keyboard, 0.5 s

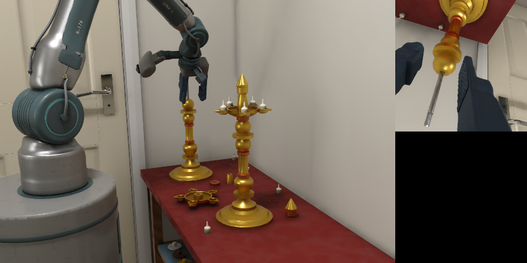R -51 232 1522, -16 86 49, -95 -1 -30, 50. Base. Camera 520, -1 22 97, 100 3 0

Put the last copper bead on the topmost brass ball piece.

> d35 f114 s37 k14 q21 l6 x11
